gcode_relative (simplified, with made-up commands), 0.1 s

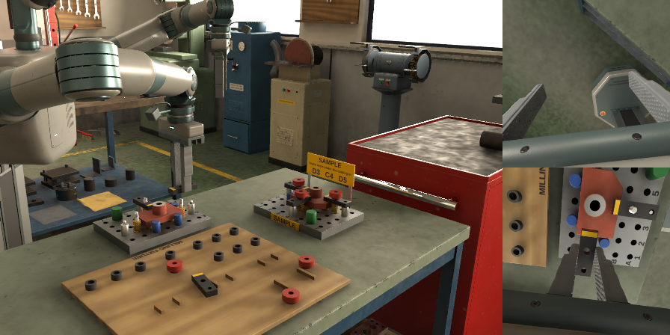R 493 -197 107, 0 -1 -100, -68 73 0, 23. L 556 261 272, 0 0 -100, 0 -100 0, 128. Base. Camera 684 -1390 540, -2 95 -31, 100 2 1

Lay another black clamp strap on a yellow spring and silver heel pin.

T1 G91 G1 X-0.8 Y-0.8 Z-1.6 A0.0 B0.0 C0.0 S13.5
T2 G91 G1 X-0.1 Y-0.5 Z0.2
